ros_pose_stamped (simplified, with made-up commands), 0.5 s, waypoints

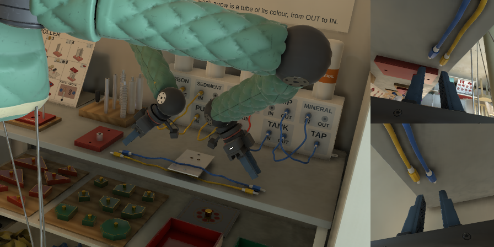R 729 -277 901, 37 -52 -77, 82 58 0, 23. L 485 67 901, -39 52 -76, -80 -60 0, 23. Base. Camera -172 -1197 1535, 53 77 -37, 84 -53 9
right_pose: {position: {x: 0.7291, y: -0.2774, z: 0.9009}, orientation: {x: 0.433, y: 0.835, z: -0.158, w: 0.302}}
right_gripper: {position: 0.0235}
left_pose: {position: {x: 0.4854, y: 0.0671, z: 0.9006}, orientation: {x: -0.840, y: 0.419, z: 0.307, w: 0.155}}
left_gripper: {position: 0.0235}
base: {forward: 0.0000, left: 0.0000, turn_left: 0.000}

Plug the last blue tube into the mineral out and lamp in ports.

right_pose: {position: {x: 0.7338, y: -0.2775, z: 0.8587}, orientation: {x: 0.398, y: 0.870, z: -0.121, w: 0.264}}
right_gripper: {position: 0.0205}
left_pose: {position: {x: 0.4868, y: 0.0696, z: 0.8586}, orientation: {x: -0.828, y: 0.484, z: 0.246, w: 0.144}}
base: {forward: 0.0001, left: 0.0001, turn_left: 0.000}
